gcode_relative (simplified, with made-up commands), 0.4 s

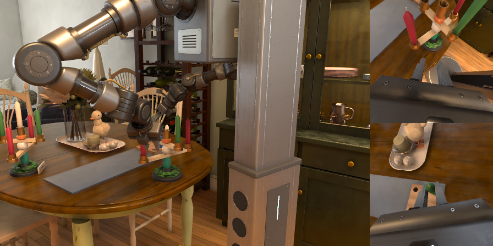R 683 -53 149, 54 39 -74, 59 -80 1, 18. L 195 232 185, 43 -48 -76, -75 -66 0, 30. Base. Camera -740 749 525, 79 -56 -23, -58 -82 0

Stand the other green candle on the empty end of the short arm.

T1 G91 G1 X-56.9 Y60.2 Z38.8 A0.0 B0.6 C2.5 S9.3
